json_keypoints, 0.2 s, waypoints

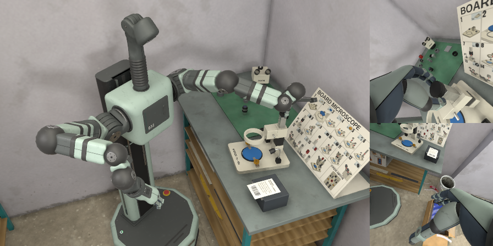R 378 -307 254, -48 5 -88, 71 60 -35, 81, tips 13 -10 103, 18 89 104, 3 90 105, -11 90 102. L 501 402 257, -1 0 -100, 75 -66 0, 40, tips 13 -13 105, 20 -65 105, 5 -66 105, -8 -34 55. Base. Camera 1007 -755 1209, -53 56 -64, 74 67 -4
{"right": {"points": [434.8, -313.1, 359.0, 341.6, -337.3, 271.5, 413.5, -276.6, 236.0], "thumb": [12.5, -10.3, 103.3], "index": [17.7, 89.0, 104.3], "middle": [3.3, 89.5, 105.3], "ring": [-10.5, 89.9, 102.2]}, "left": {"points": [501.9, 403.0, 377.1, 523.6, 382.6, 257.0, 478.1, 422.2, 257.2], "thumb": [12.8, -12.6, 104.5], "index": [19.6, -65.5, 105.3], "middle": [5.3, -65.6, 105.4], "ring": [-8.3, -34.2, 55.1]}, "base": [0.0, 0.0, 0.000]}

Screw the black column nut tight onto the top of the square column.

{"right": {"points": [435.6, -312.2, 358.9, 342.3, -336.4, 271.5, 414.2, -275.7, 235.9], "thumb": [12.5, -10.2, 103.3], "index": [17.8, 89.0, 104.3]}, "left": {"points": [502.3, 404.1, 376.2, 519.4, 387.3, 256.1, 482.7, 419.4, 256.3], "thumb": [12.8, -18.7, 104.5], "index": [19.6, -59.2, 105.3], "middle": [5.2, -58.7, 105.4], "ring": [-8.3, -34.2, 55.2]}, "base": [-0.2, 0.1, 0.000]}
